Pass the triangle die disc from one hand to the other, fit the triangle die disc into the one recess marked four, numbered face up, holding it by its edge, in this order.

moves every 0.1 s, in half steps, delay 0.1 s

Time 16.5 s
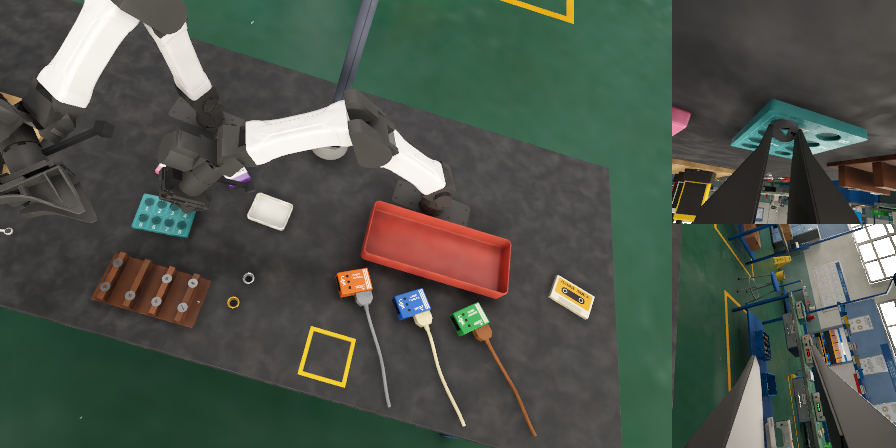C565 R423667316557508418494401486040 L451723346447584493511498401018

L500494498
hold
hold
L498494499499502502510
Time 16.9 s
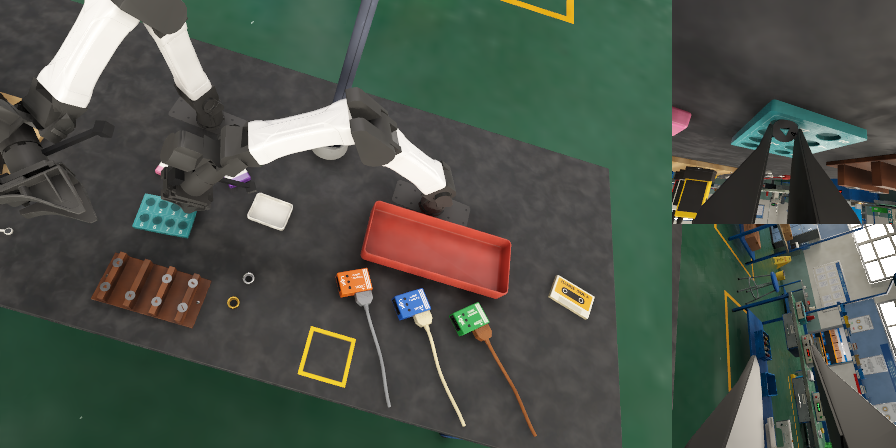C565 R423667316557508418494401486040 L452723346446584493511498401018

L498494499499502502509
hold
hold
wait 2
L499462496
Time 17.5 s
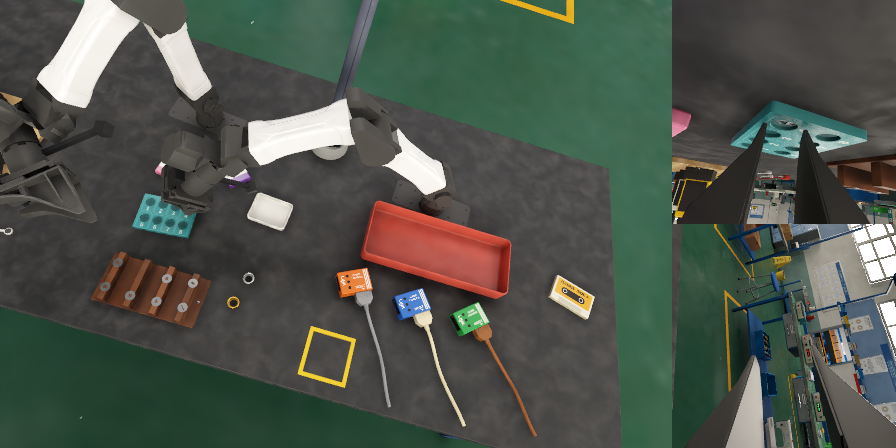C565 R423667316557508418494401486040 L452723346446584493510498401027

L505432495
L527400500
L559388507
L597396512
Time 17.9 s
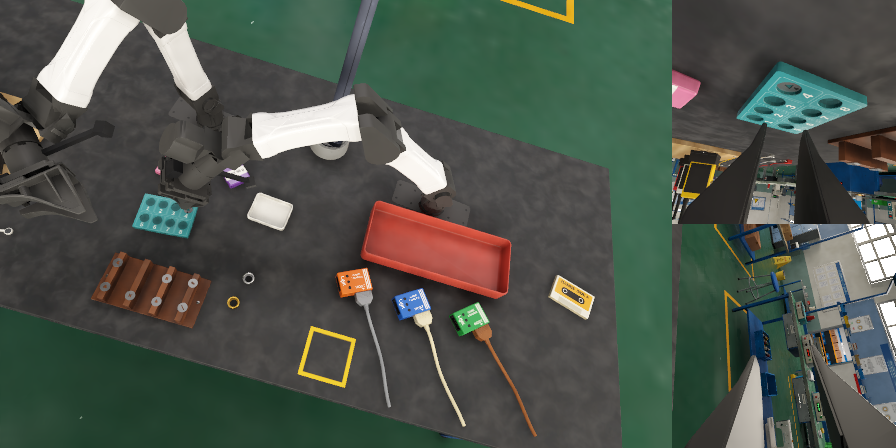C565 R423667316557508418494401486040 L453711346442581492510498401027

L623412517
L628436513
L616456512
L582474508499500496500
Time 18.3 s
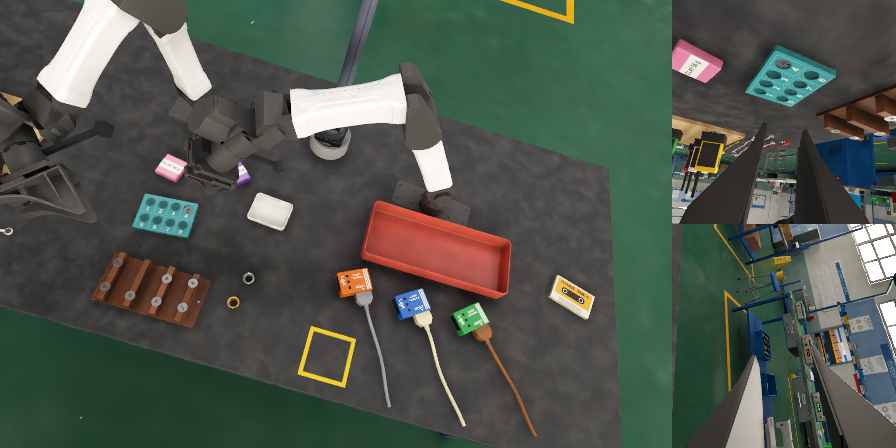C565 R423667316557508418494401486040 L470699348444582493510498401027

hold
hold
hold
hold
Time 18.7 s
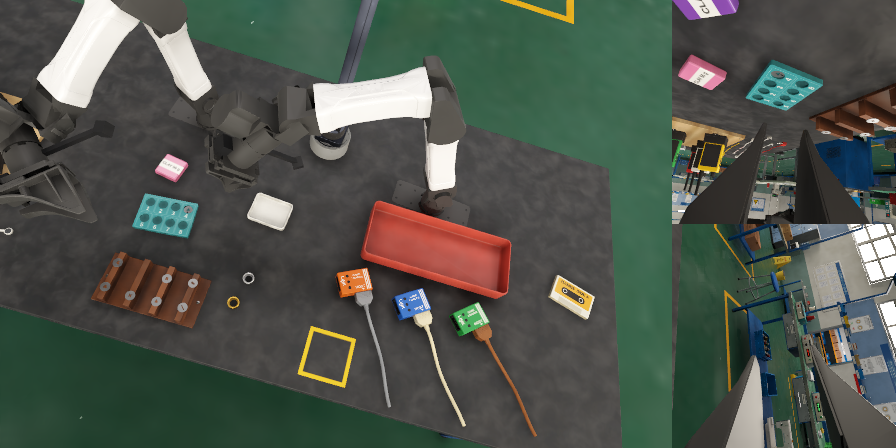C565 R423667316557508418494401486040 L476698349445583493510498401027

hold
hold
hold
hold
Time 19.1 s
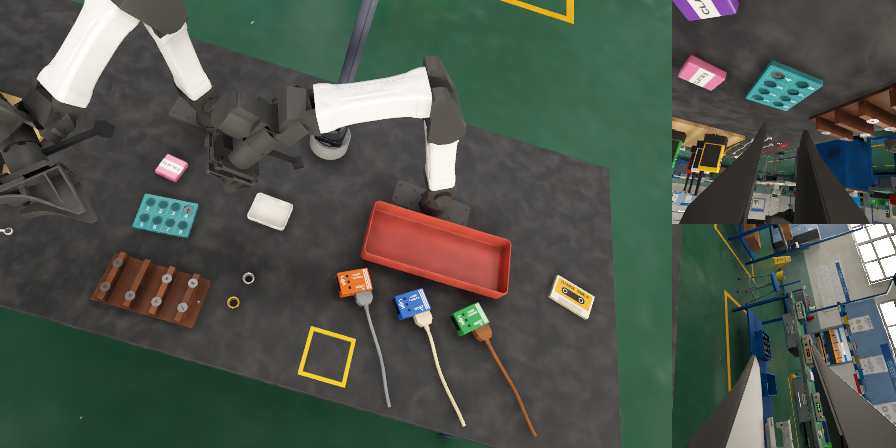C565 R423667316557508418494401486040 L476698349445583493510498401027

hold
hold
hold
hold
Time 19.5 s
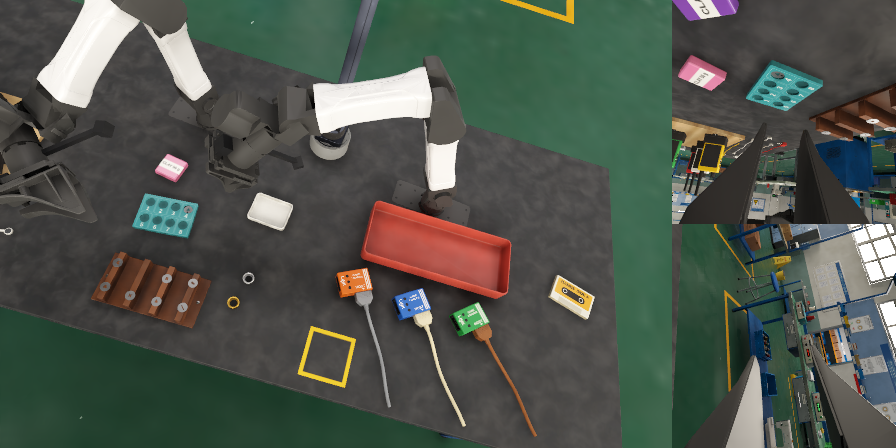C565 R423667316557508418494401486040 L476698349445583493510498401027

done
